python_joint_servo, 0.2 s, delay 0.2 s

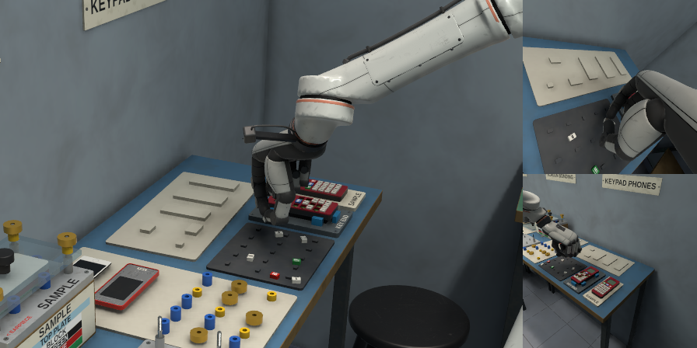R joints -16 9 115 -60 52 78, 615 51 54, 3 2 -100, 71 -70 0, 0, tips 25 53 155, 27 78 157, 9 62 93, -14 58 84, -31 58 75. Torso joints 425. Base. Camera 42 1292 705, 40 -83 -38, -89 -45 5
arm.servo_j([-0.274, 0.149, 2.008, -1.051, 0.912, 1.360])
arm.gripper.move(0.000)
arm.move_thumb(0.025, 0.053, 0.155)
arm.move_index(0.027, 0.078, 0.157)
arm.move_middle(0.009, 0.062, 0.093)
arm.move_ring(-0.014, 0.058, 0.084)
arm.move_little(-0.031, 0.058, 0.075)
torso.move(0.425)
base.move(0.000, 0.000, 0.000)

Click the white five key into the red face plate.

arm.servo_j([-0.286, 0.261, 1.858, -1.105, 1.302, 1.577])
arm.move_thumb(0.025, 0.058, 0.153)
arm.move_index(0.027, 0.074, 0.155)
arm.move_middle(0.009, 0.063, 0.091)
arm.move_ring(-0.014, 0.060, 0.081)
arm.move_little(-0.031, 0.059, 0.074)
